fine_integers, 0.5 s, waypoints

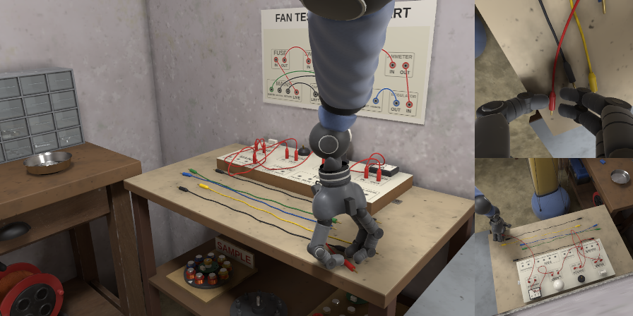R 624 -624 9, 4 -16 -99, 84 -53 12, 15, tips 0 -19 158, 15 18 159, -15 18 159. Base. Camera -93 -909 496, 75 58 -32, 60 -80 -4
62405,-62403,926,26112,14349,-568,1488,0,-1921,15757,1517,1819,15941,-1517,1815,15947,0,0,0

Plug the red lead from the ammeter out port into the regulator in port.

62312,-62405,281,26103,14346,-533,948,0,-1823,15864,1517,1648,16041,-1517,1644,16047,0,3,2
